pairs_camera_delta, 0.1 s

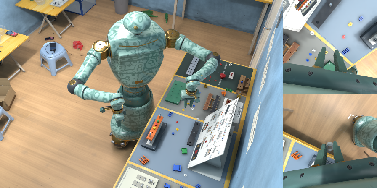R -137 174 1673, -1 69 73, -34 -69 64, 18. L 297 72 1777, -1 69 72, -99 7 -8, 23. Base. Camera 1479, 1 -68 -73

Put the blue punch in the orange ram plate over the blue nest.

R: position x=+0 y=+0 z=+0 rotation rx=+0.0 ry=+0.0 rz=+0.0 grip=-18 | L: position x=+46 y=-21 z=+24 rotation rx=+0.5 ry=+0.1 rz=-0.1 | base forward=+0 left=+0 turn_left=+0.0
